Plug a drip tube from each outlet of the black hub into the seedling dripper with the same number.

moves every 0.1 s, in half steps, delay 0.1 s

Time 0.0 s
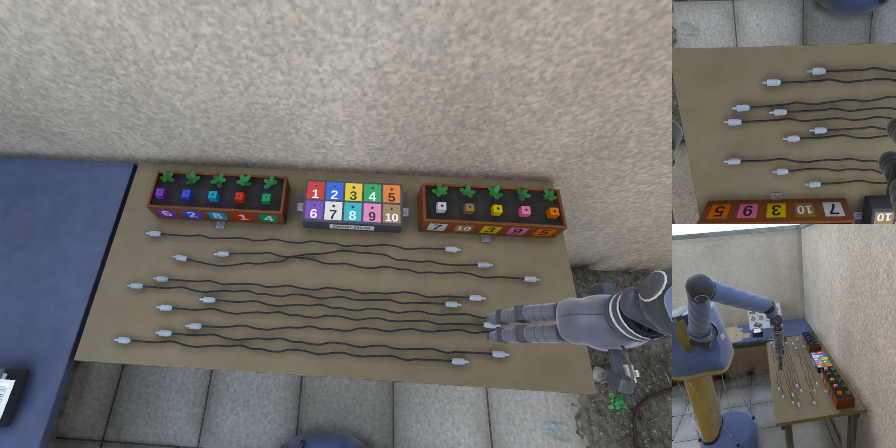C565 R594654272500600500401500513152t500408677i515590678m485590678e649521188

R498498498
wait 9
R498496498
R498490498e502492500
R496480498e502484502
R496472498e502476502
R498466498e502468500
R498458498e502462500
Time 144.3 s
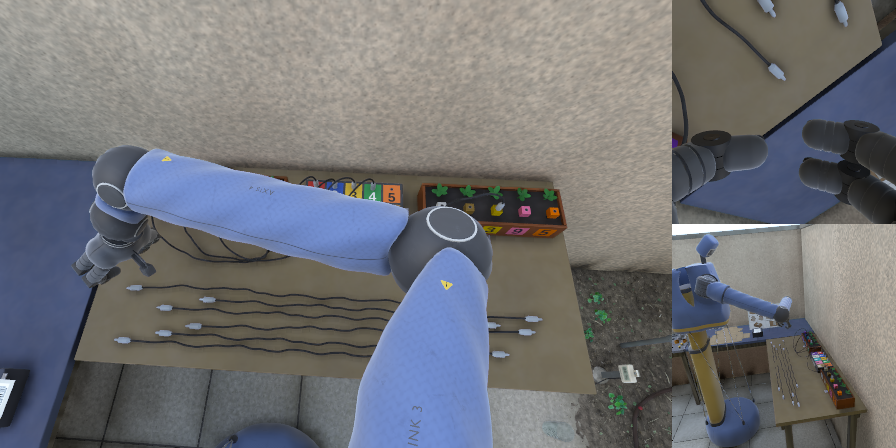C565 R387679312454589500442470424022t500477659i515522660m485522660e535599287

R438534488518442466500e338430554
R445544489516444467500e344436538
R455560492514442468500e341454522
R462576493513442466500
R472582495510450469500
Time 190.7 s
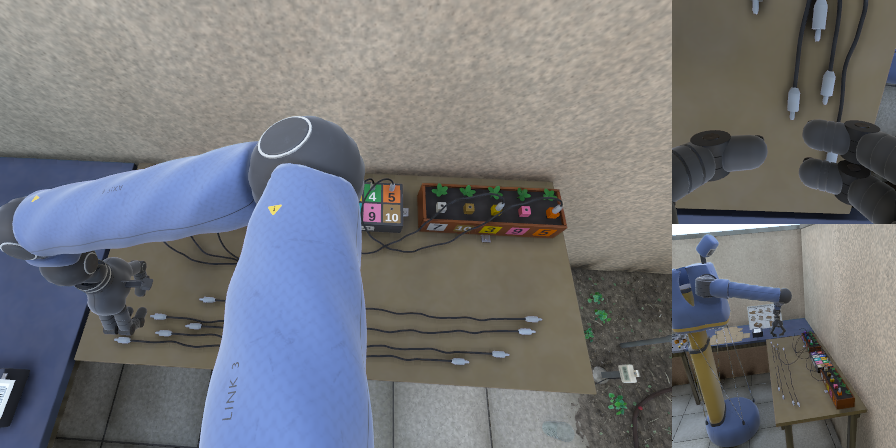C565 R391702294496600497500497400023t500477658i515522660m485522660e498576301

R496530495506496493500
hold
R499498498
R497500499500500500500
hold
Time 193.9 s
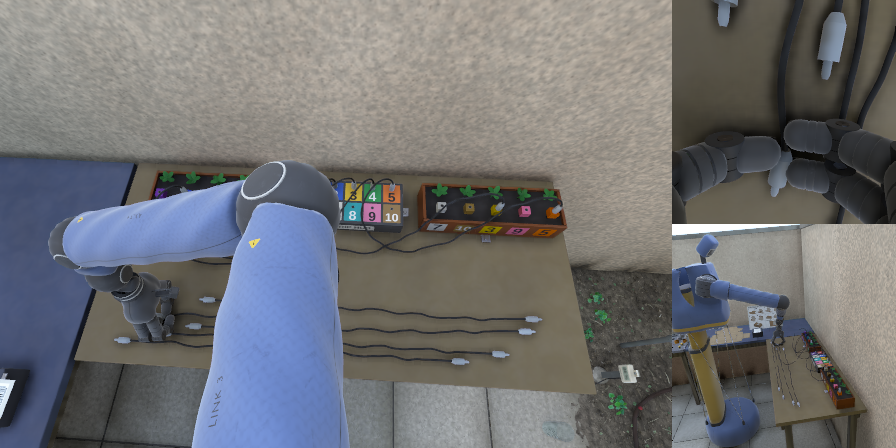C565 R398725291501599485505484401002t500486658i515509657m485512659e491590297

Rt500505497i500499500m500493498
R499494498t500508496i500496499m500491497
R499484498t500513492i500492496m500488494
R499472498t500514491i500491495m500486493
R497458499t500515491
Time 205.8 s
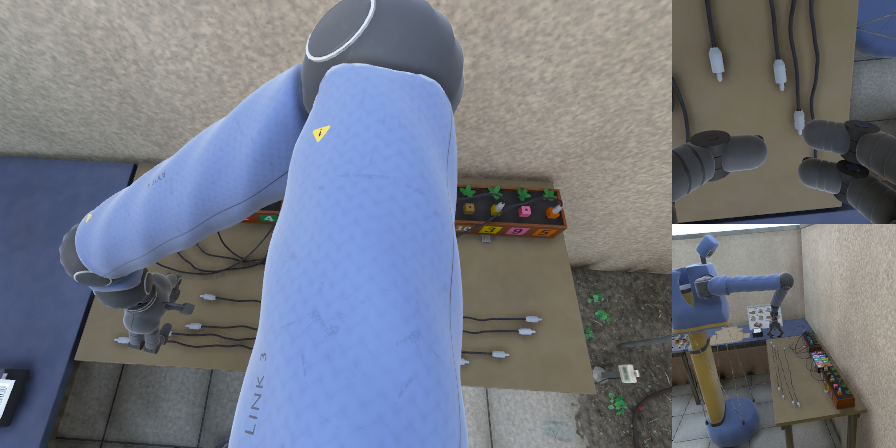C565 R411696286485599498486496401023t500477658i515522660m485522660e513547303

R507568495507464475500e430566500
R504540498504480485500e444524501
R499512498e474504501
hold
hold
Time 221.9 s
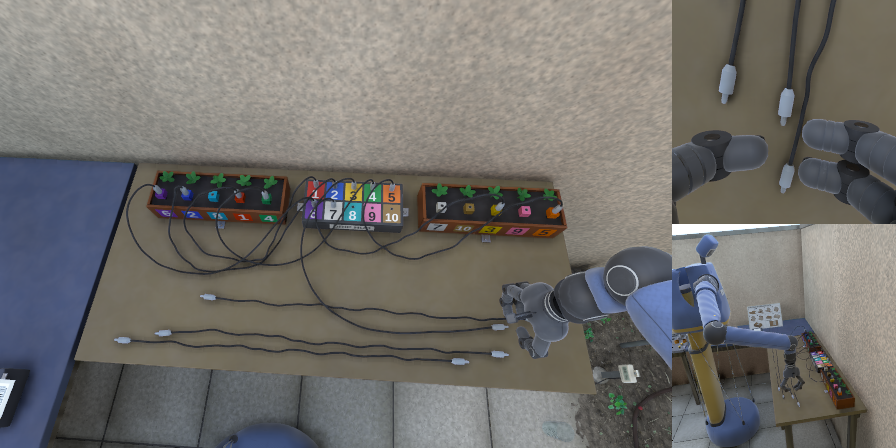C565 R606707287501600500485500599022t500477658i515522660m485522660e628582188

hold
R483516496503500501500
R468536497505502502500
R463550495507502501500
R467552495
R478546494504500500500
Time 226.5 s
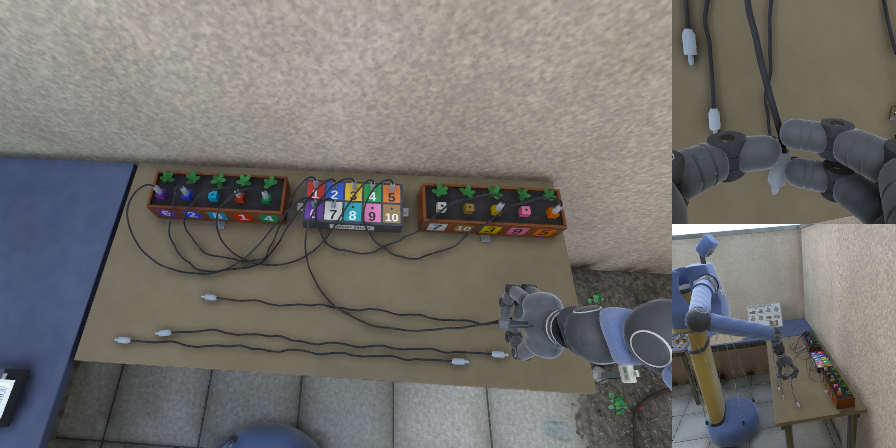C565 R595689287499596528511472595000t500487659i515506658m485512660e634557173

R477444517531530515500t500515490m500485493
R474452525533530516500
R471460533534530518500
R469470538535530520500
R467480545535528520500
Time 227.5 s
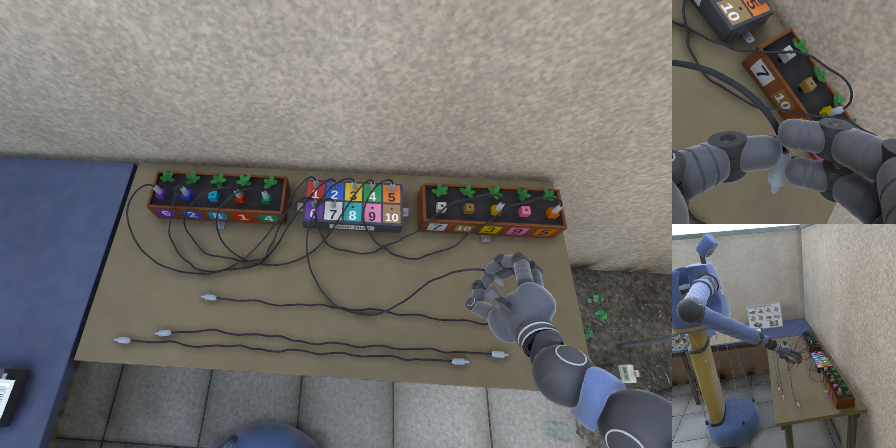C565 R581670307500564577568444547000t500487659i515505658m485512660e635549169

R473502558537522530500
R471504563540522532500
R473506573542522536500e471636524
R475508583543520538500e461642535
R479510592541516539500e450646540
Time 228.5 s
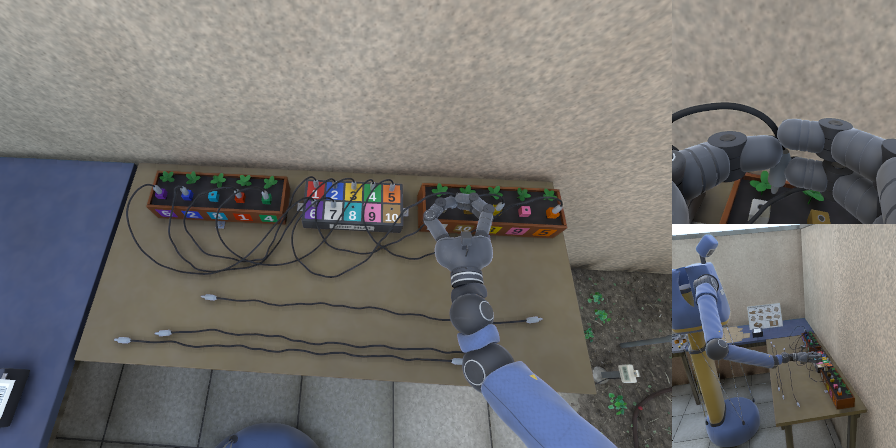C565 R570674352504508600599485497000t500487659i515505658m485512660e616612185

R496550517
R498540505500500500500
R498526501t500514491i500494497m500486494
Rt500511493i500496498m500489495
Rt500508495i500499499m500491496
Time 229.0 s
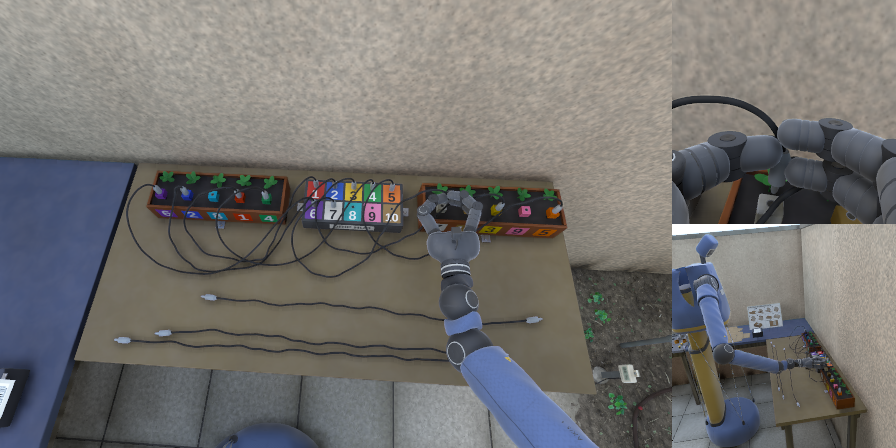C565 R570686358505506600599487496000t500487659i515505658m485512660e608623189

Ri500498499
hold
hold
hold
hold
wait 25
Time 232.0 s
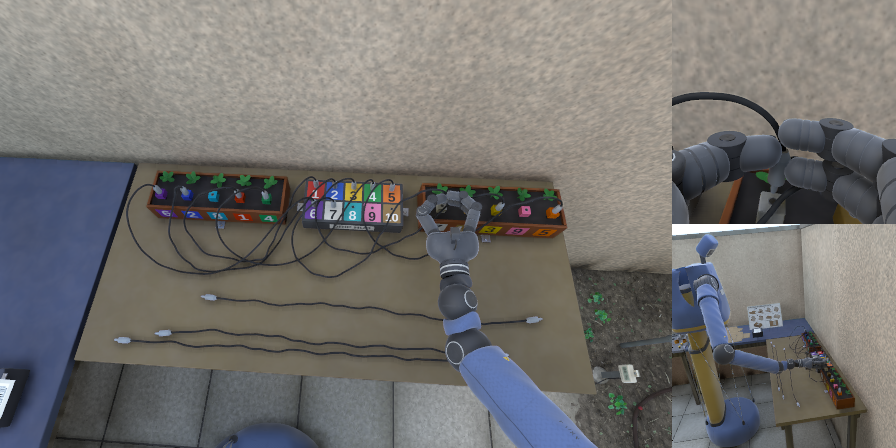C565 R570686358505506600599487496000t500487660i515506658m485512661e608623189

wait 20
R499498498
R498504496497500499500
R500510496496500495500
R499510498497500497500
R499508503
R498504505
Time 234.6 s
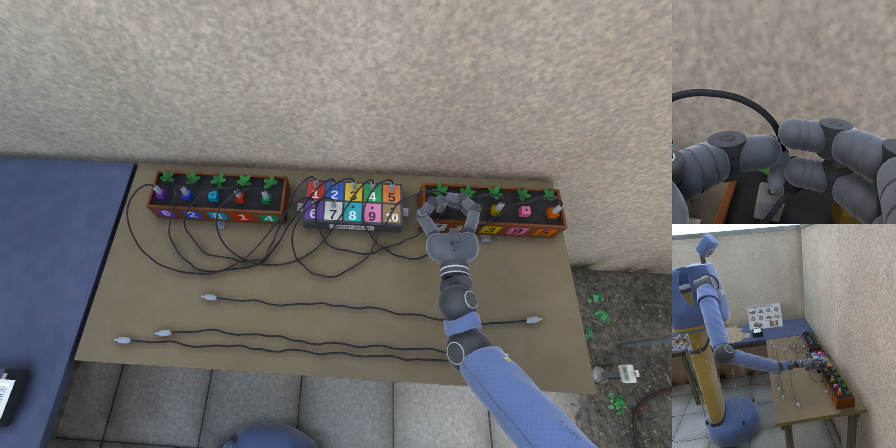C565 R570689358505509600599486496000t500487660i515506658m485512661e608623190

R500502504
R498502501
R497504497
R498506496t500509494
R498508496t500511493i500496498m500489495
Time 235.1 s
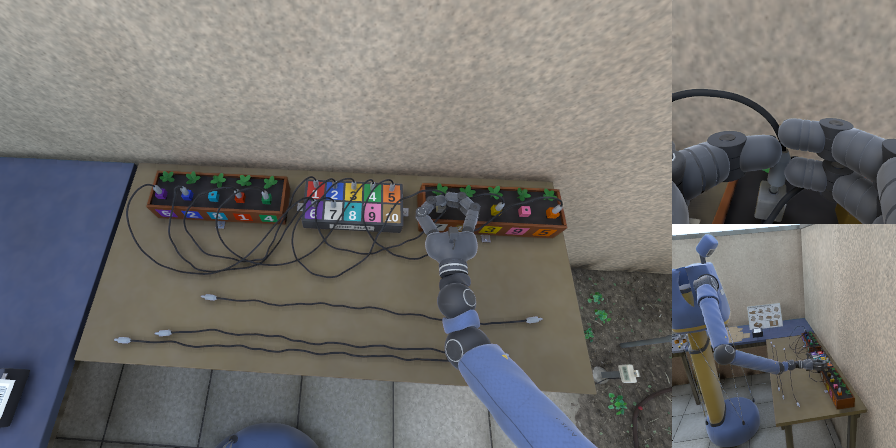C565 R570690359505509599599486496000t500487660i515506658m485512661e607624190

R497508497t500512492i500495497m500488494
Rt500514491i500494496m500487494
Rt500515490i500493496m500486493
Rt500516489i500492495m500485492
R498508496
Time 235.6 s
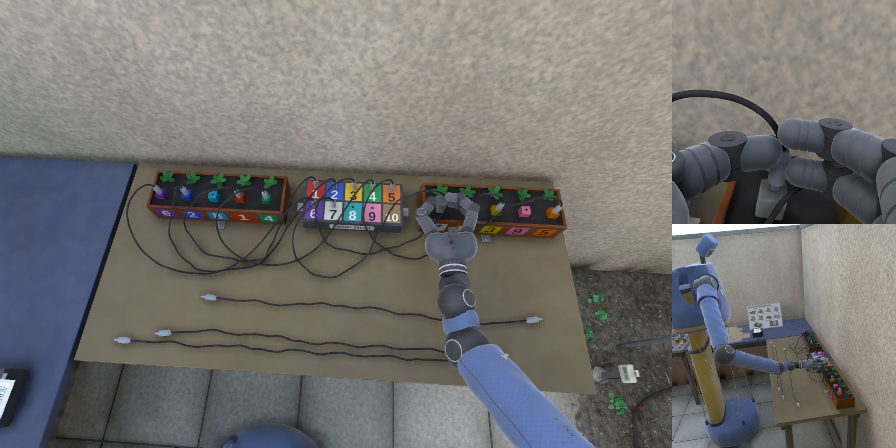C565 R570690359505509599599486496000t500487660i515505658m485512661e607625190

R498514496m500484492
R498522495e492510506
R496526495e490512507
R498530495
R498530495
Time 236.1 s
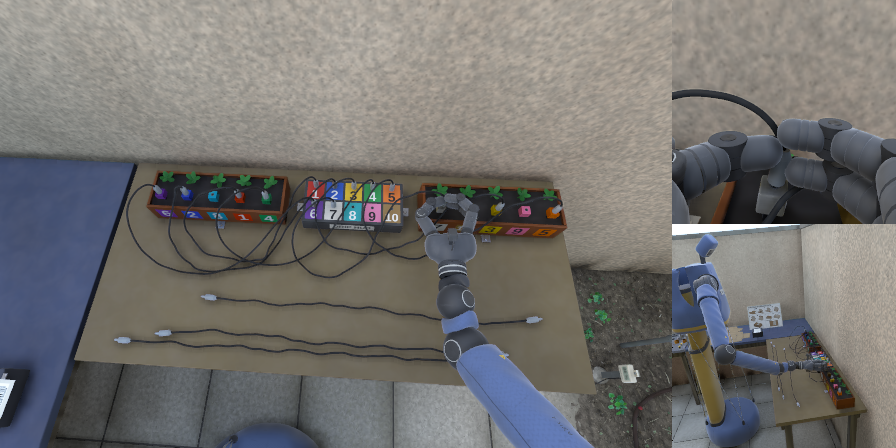C565 R570692359505508600599486496000t500487660i515505658m485512661e606625191

hold
hold
hold
hold
R498514496
R498510496t500511492i500497497m500489494
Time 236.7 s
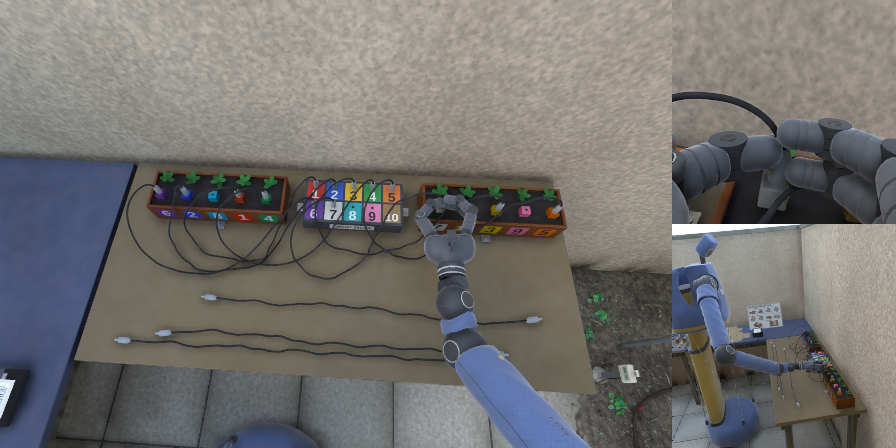C565 R570693359505508600599486496000t500487659i515505658m485512661e606626191

R498506496t500500496i500508500m500500497
R498502496t500491499i500516502m500508499
R498500496t500490500i500516503m500510500
R497494497t500490501m500510501
R497490497t500496501m500504501
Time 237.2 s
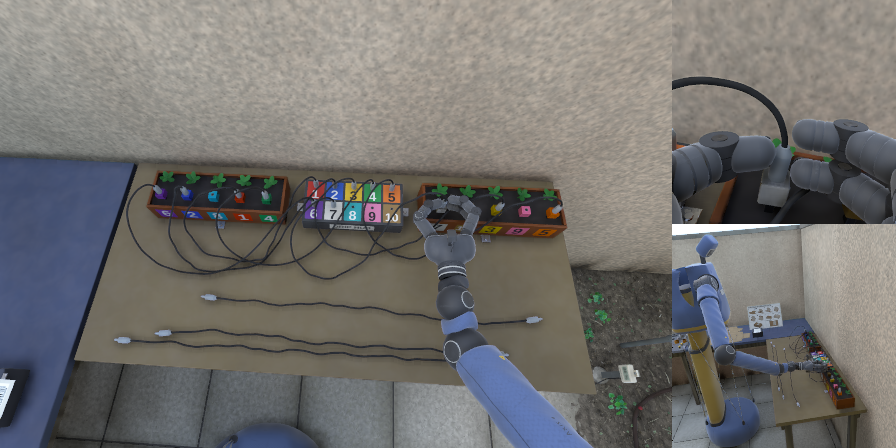C565 R570693359505509599599486496015t500480658i515517659m485518659e606625191

R498490495t500499500i500501500
R497488479t500501500
R496484460
R495474439e528470468
R495464424498500496500
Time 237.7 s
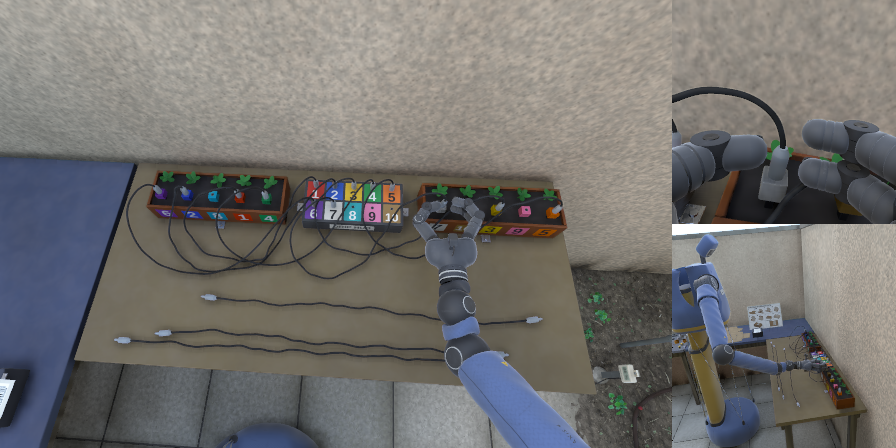C565 R570691354505509599599486496022t500477659i515522660m485522660e608623187

R495452415490496487500
R494444411479492477500
R499442418472490471500
R505446426470486467500
R523456433468484466500
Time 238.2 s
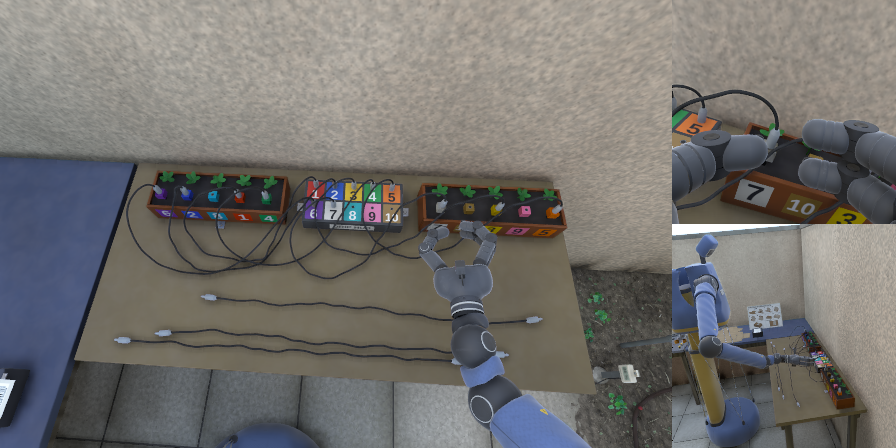C565 R569679332504522597596471503022t500477659i515522660m485522660e623599176

R545470439464482463500
R555482445463480466500
R556490454465480470500
R555492461467480471500
R553494466468480472500
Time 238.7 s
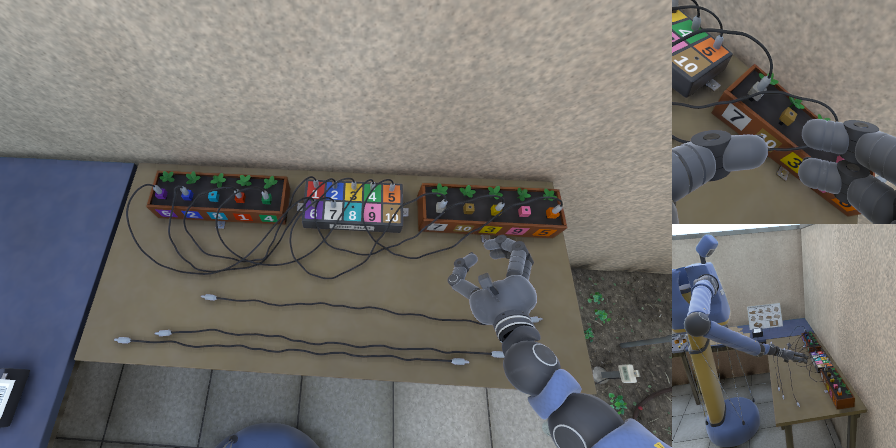C565 R580673316501550586580447530022t500477659i515522660m485522660e634563171

R552496469467480475500
R553496470468478477500
R553498470468476477500
R551498471469476479500
R551502471467476480500
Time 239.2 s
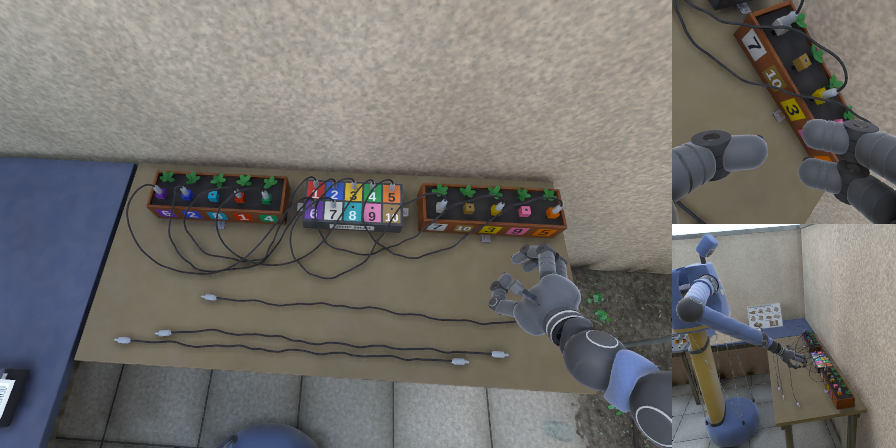C565 R595673307500572569557443560022t500477659i515522660m485522660e635545168

R553502472467474480500
R553506472469474483500
R554512470467472484500
R555518471467470484500
R558524472465468485500
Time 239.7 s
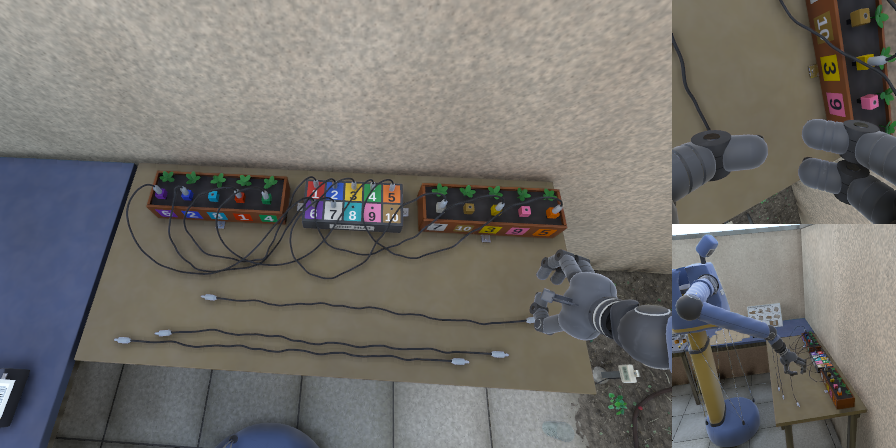C565 R610676299500589545529457585022t500477659i515522660m485522660e635544169

R554540474464466487500
R549556478465466489500
R539578485466464491500
R528594494466464493500
R516594497472470495500
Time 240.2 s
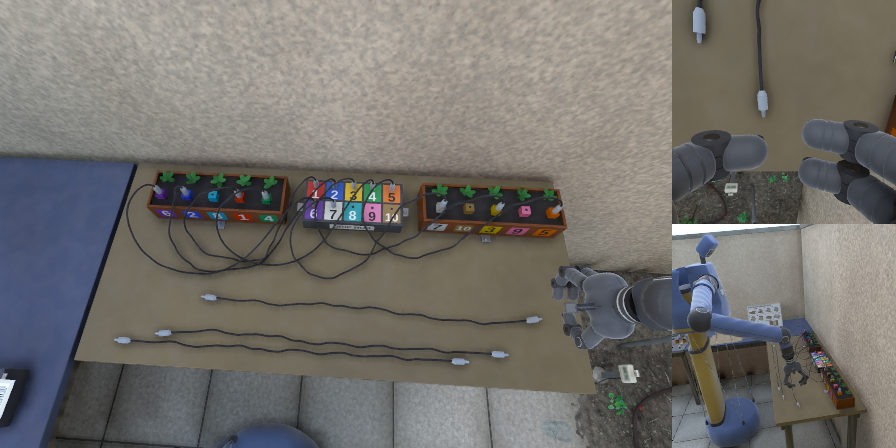C565 R625689292499599516496484599022t500477659i515522660m485522660e633564178

R508582499479480496500
R504550498489490496500
R497520499
R497502499499500498500
hold
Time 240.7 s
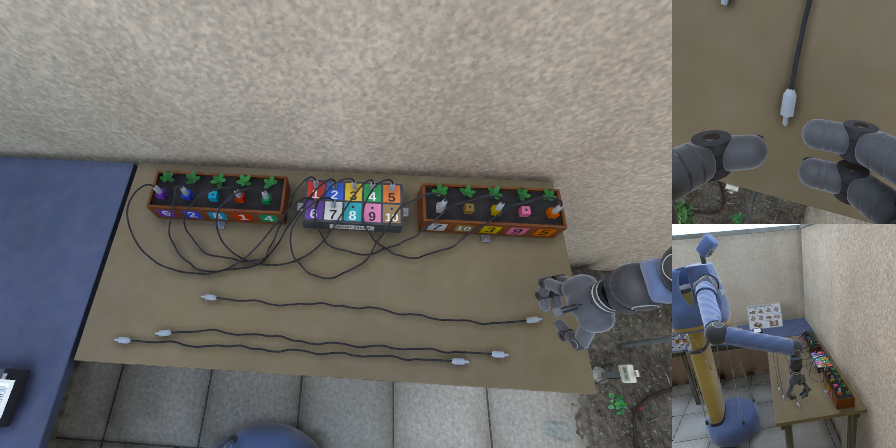C565 R628707291500600501479500598022t500477659i515522660m485522660e627582190

hold
R488512499
R474532496
R465548496
R465556496500502500500
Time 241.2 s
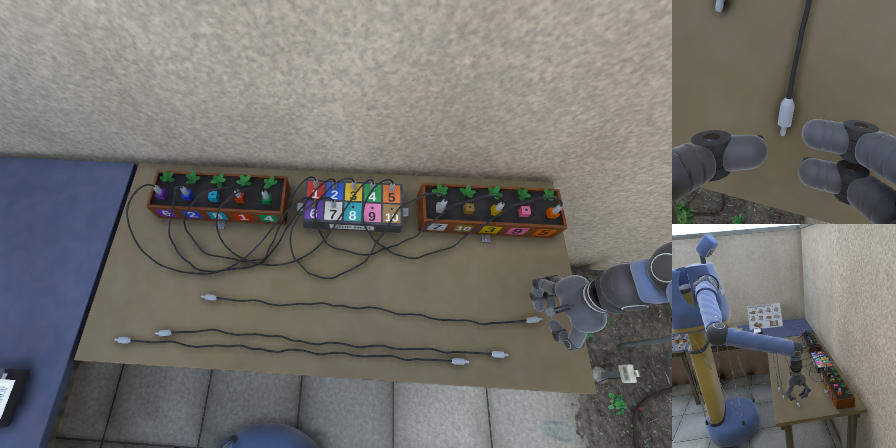C565 R625711291500600500479500598022t500477659i515522660m485522660e626585191

R474552496
R488540497
R495528498
R497518497
R498508496
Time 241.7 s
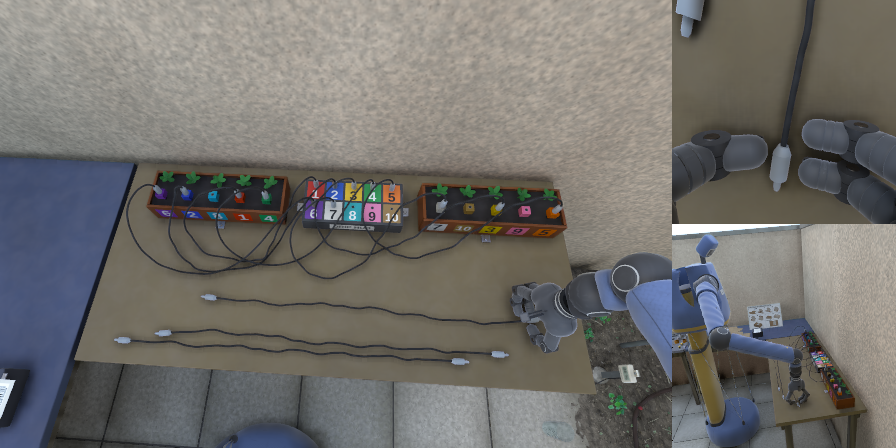C565 R620724291500600500480500598022t500477659i515522660m485522660e623593193

R499502498
R499500498
hold
Rt500502500i500499500m500498500
Rt500505500i500495500m500495500
hold
Rt500504500i500495500m500495500
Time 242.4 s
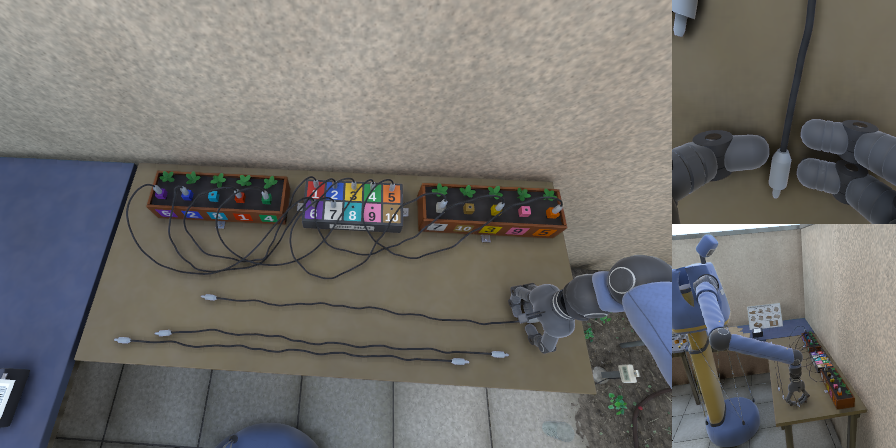C565 R620725291500600500480500598018t500479659i515520660m485520660e623593193

Rt500503500i500496500m500496500
Rt500503500
Rt500502498i500498499m500498499
Rt500507495i500494497m500493497
Rt500512493i500489495m500489495
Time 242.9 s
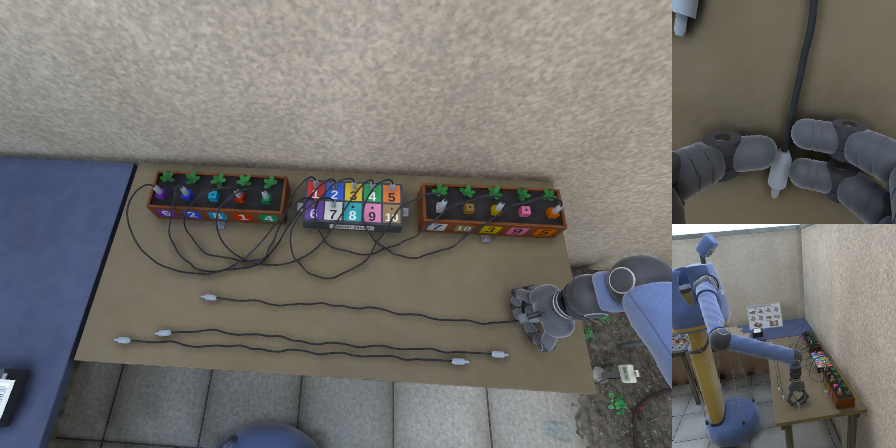C565 R620725291500600500480500598008t500484658i515514659m485515660e623593193

Rt500510495i500492497m500491496
Rt500505498i500496499m500493498
Rt500502500i500500501m500496499
Rt500501501i500501501
Rt500501500m500497499
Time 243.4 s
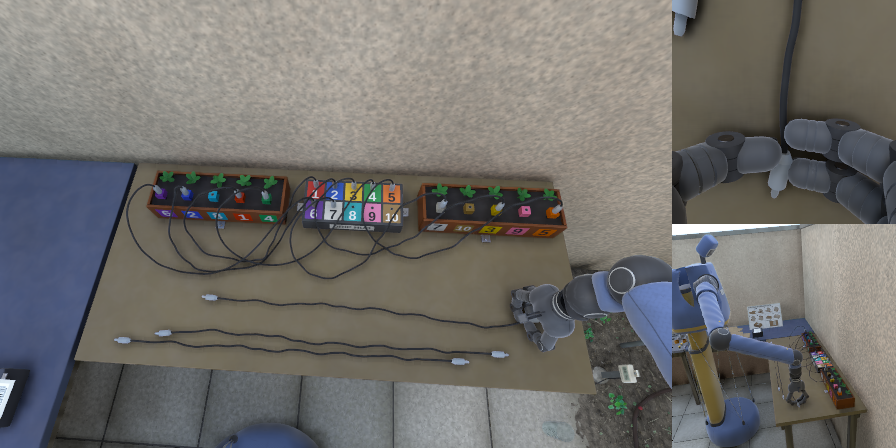C565 R620725291500600500480500598003t500486657i515510659m485513660e623593193

Rt500501500m500497500
hold
R497494499t500503499m500496499
R497484499t500507497i500496498m500493498e503488503
R499472498t500508495i500494497m500492496
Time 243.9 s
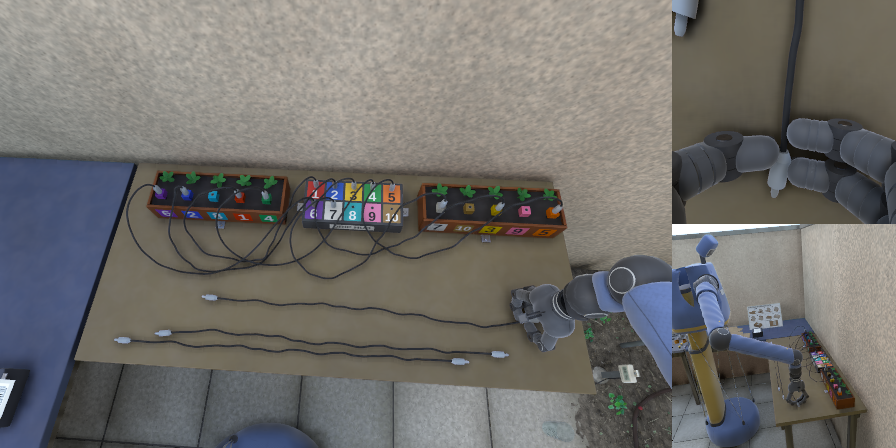C565 R620725291500600500480500598005t500485658i515511659m485513660e623593193

R499456498t500506497i500495498m500493497
R493442499503500501500t500506497
R484424498505504502500
R473414499512510503500t500507496i500496498m500492496
R458414499522518506500t500508495i500495497m500490495
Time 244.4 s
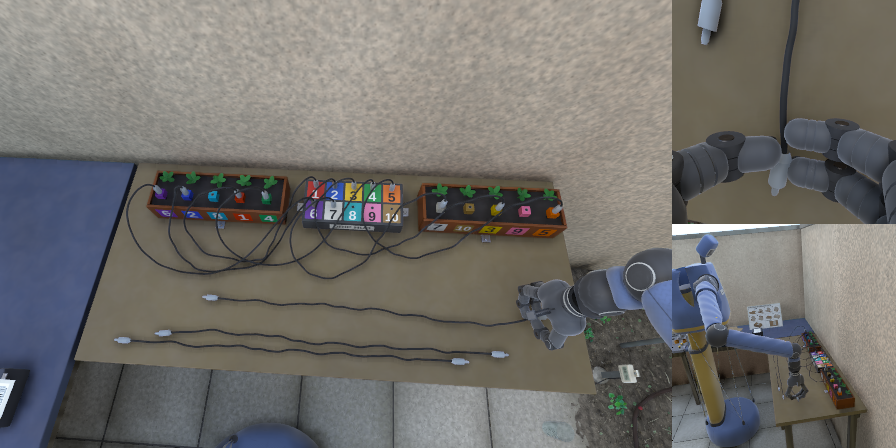C565 R619712291500600502481498598002t500486658i515510659m485513661e627585189

R449424498528524509500t500510495i500493497m500489495
R447436499532524512500t500511494i500493496m500488494
R446450502531522515500t500513492i500492495m500487493
R445462504529522516500t500514491i500491494m500485492
R445470509530522518500i500491495
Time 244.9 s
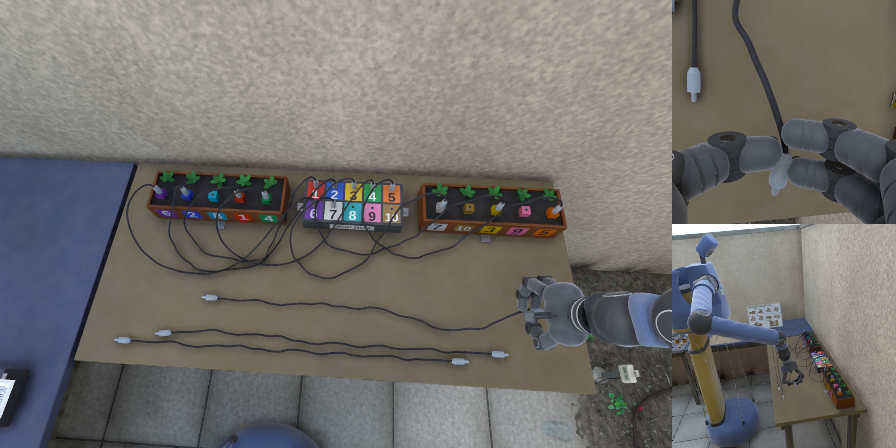C565 R606693292495596526502474596001t500487658i515507658m485513661e633562175

R446474511528520518500
R446478511528520518500
R445484513529520520500
R444488516529520522500
R443490519528520525500
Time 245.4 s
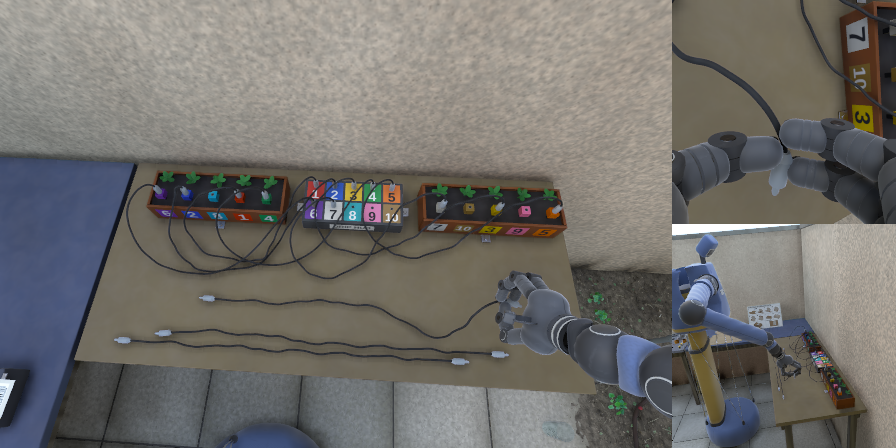C565 R591687296488586550526454585000t500488658i515506658m485513661e635550169

R440492518529520527500
R436494519530520528500
R432496523531520530500
R426498526530522533500
R419498529532522538500
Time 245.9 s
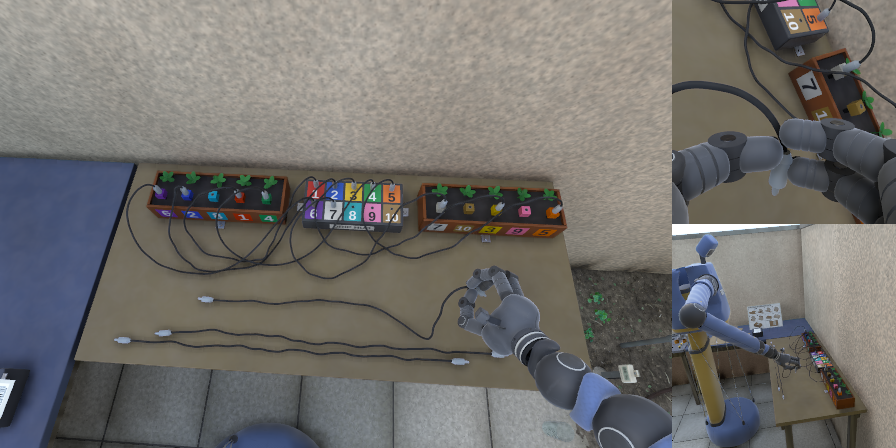C565 R574684303481566573553445564000t500488658i515506658m485513661e634556169

R411500535534520542500
R404502540534520542500
R401504543531518541500e459652505
R403504547528514540500e448652510
R402502556525512537500e438650512
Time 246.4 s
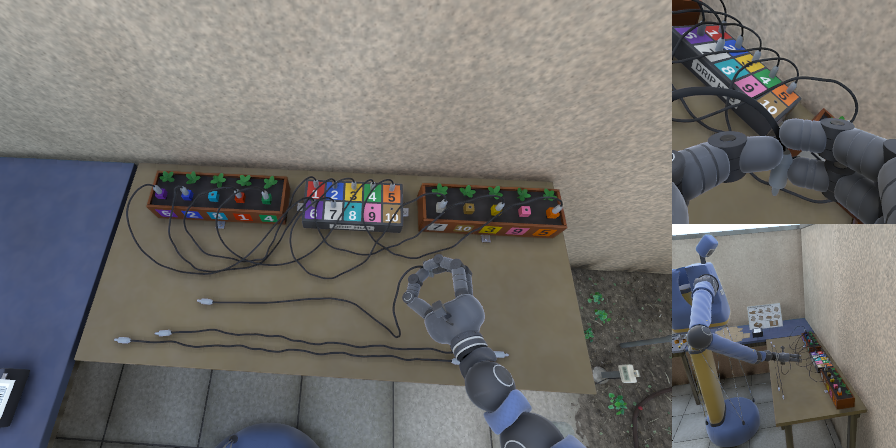C565 R550683313477535591582457538000t500488658i515506658m485513661e628588169

R404504560523510533500e429646518
R406504574520508531500
R408504589518506527500
R423506604514506522500
R443510613510504518500e416590568
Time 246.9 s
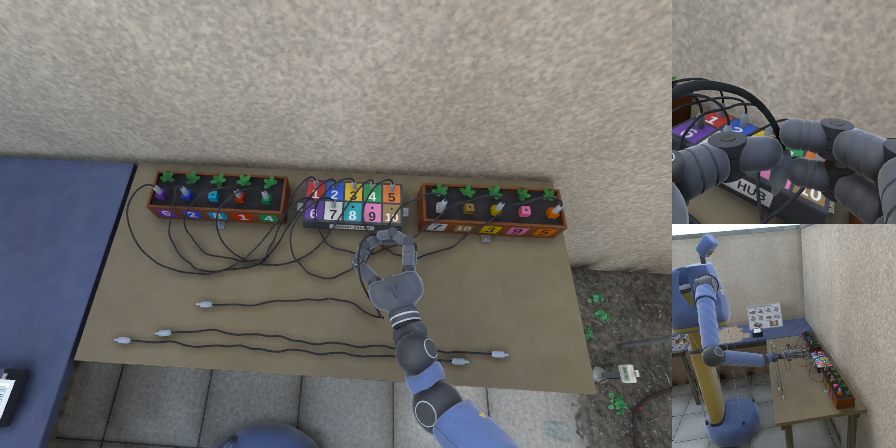C565 R525683333477509597595478524000t500488658i515506658m485513661e608626176

R458518613507502512500e426566574
R470530605e433552571
R482542573501500502500e446540550
R491550539e458530529
R497550512e472522515
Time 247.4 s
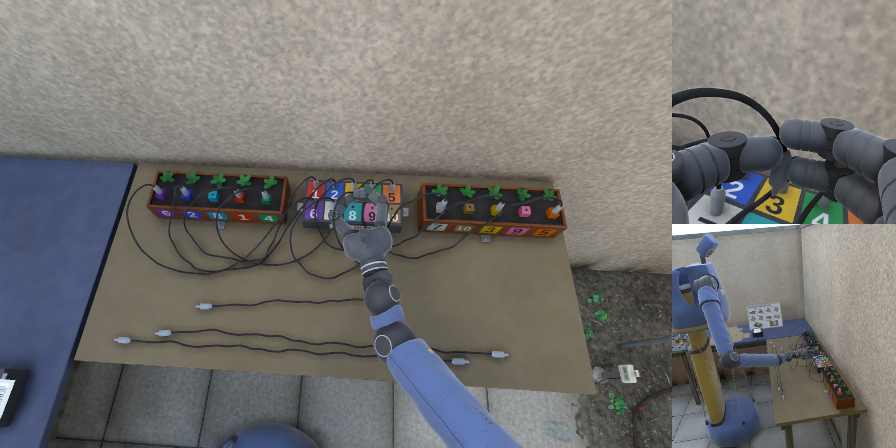C565 R515690361479500598597487521000t500488658i515506658m485513661e588645194

R499540503t500513492i500493496m500485493e481516506
R497524499t500510494i500496497m500488494e488510503
R499508498t500507496i500498499m500491496
Rt500507497
R499498498
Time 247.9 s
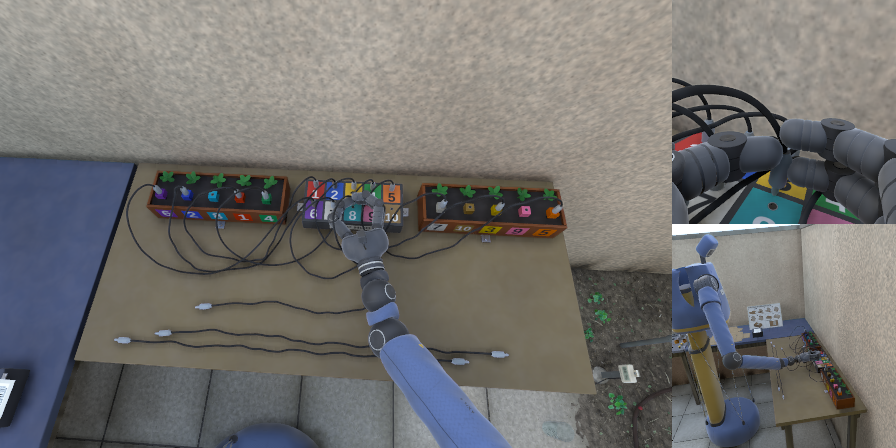C565 R514699364478500598597487521000t500487658i515507658m485513661e583649196

hold
hold
hold
hold
hold
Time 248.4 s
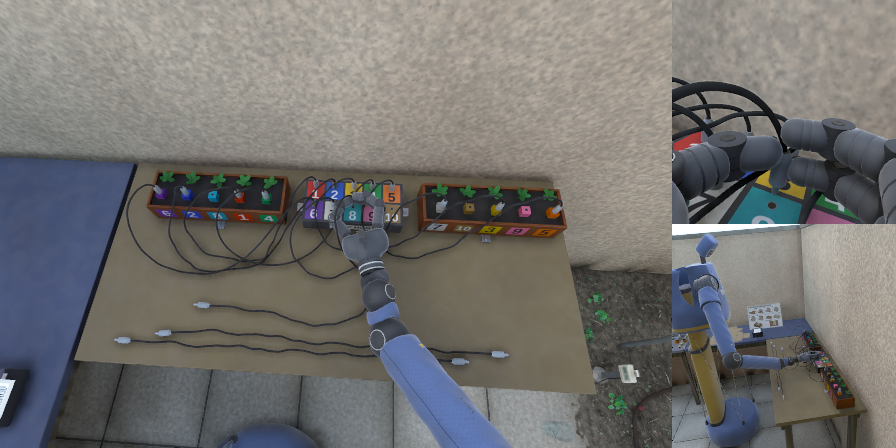C565 R514699364479501598597487521001t500487659i515507659m485513661e583649196

hold
hold
hold
hold
R498504496492502497500
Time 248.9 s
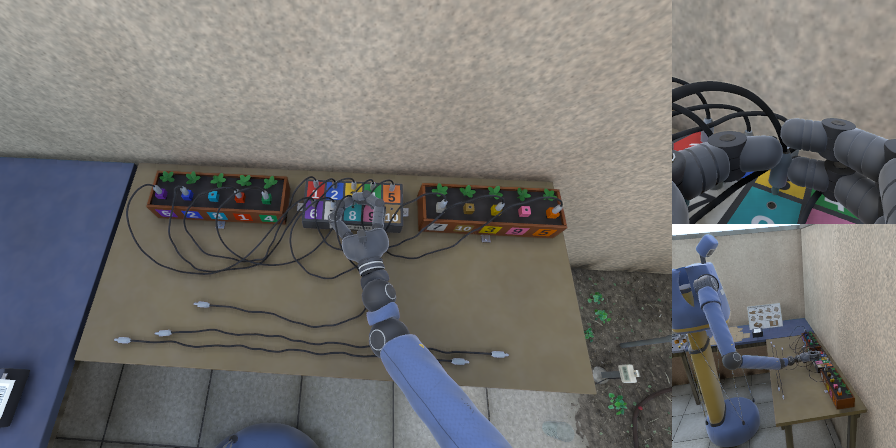C565 R514699364479501598597487521001t500487659i515507659m485513661e583649196

R498510496487502495500
R497508499489502496500
R496508502
R497504503
R497504503
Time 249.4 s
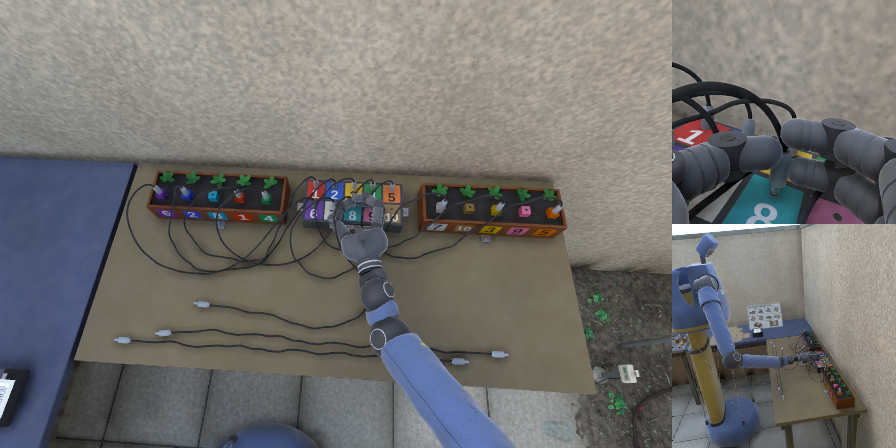C565 R514702364480508598597486521001t500487659i515507659m485513661e584647196

R498504501
R499504498
R499506498t500508495m500490495
R499508498t500509494i500495497m500489494
Rt500511494i500494497m500488494
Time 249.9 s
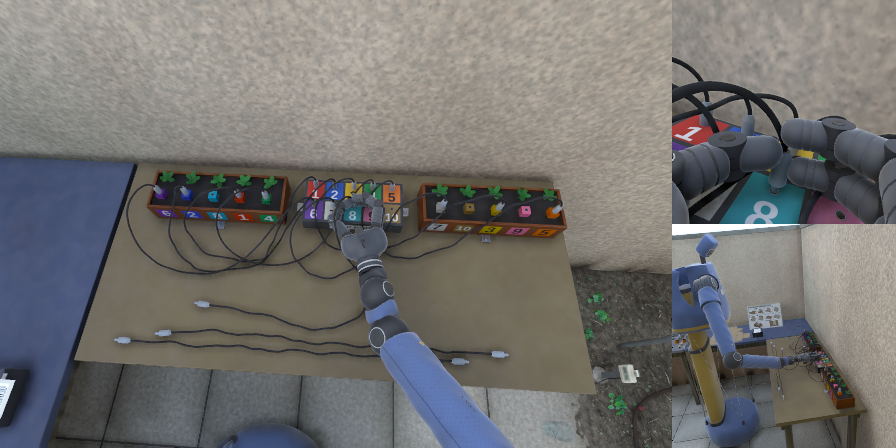C565 R514703364480508598597486521001t500487659i515507659m485513661e583648197

Rt500512493i500493496m500486493
Rt500513492i500492495m500485492
Rt500514491i500491495m500484492
hold
R497504497
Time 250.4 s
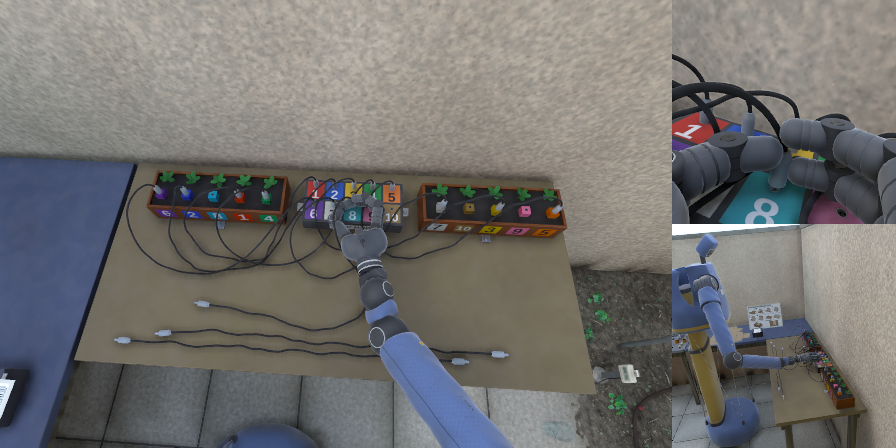C565 R514703364480508598597486521000t500488658i515506659m485513661e583648197

R497510497t500515491
R498518495
R498524495
R498528496
R498524496
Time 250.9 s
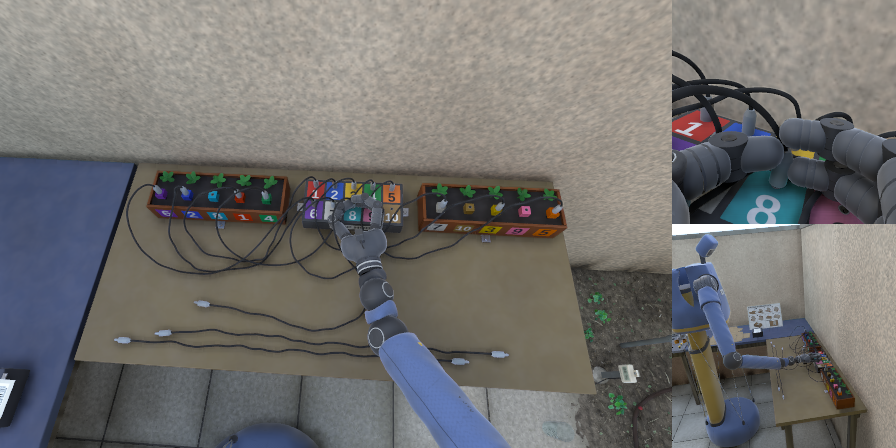C565 R514705364480508598597486521000t500488659i515506659m485513661e582649196

hold
hold
hold
hold
hold
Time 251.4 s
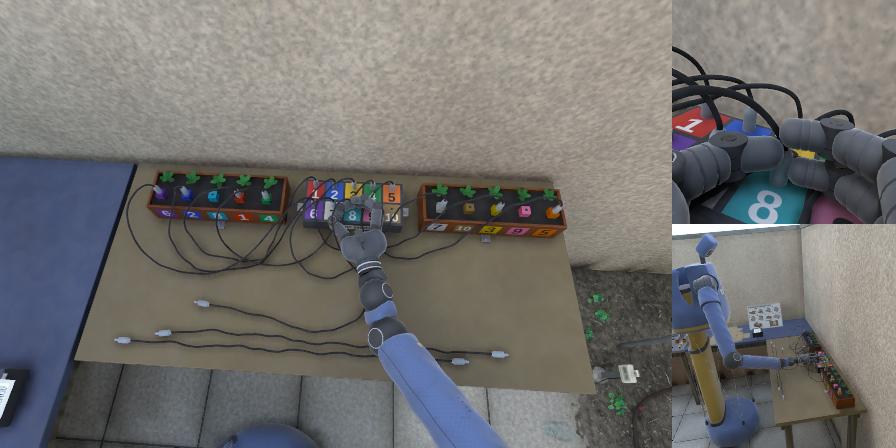C565 R514705364480508598597486521000t500488658i515506659m485513661e582650196

hold
R498516496t500514491i500492495
R498510496t500507494i500499497m500491494e502498504
R498506496t500496498i500509500m500502497
R499502498t500489500i500515501m500508498
